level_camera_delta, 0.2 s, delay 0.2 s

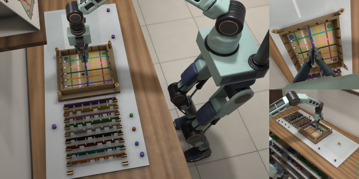R -238 1128 924, 1 100 -2, 99 0 17, 3. Base. Camera 1231, 0 83 55, 100 0 0

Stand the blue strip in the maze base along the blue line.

R500508500501500500497 B500500500
